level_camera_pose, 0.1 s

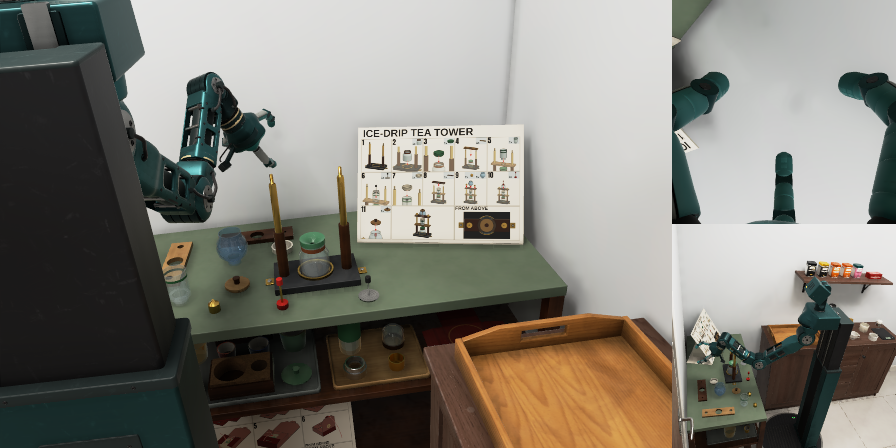R -224 473 1323, 17 58 80, -49 -66 58, 101, tips 0 -59 152, 51 29 152, -51 29 152. Base. Camera 743, -3 47 88, 100 7 0
R444618581517558580451434558101t500500500i500500500m500500500 B500500500

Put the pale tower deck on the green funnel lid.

R438623585513558581473424559102
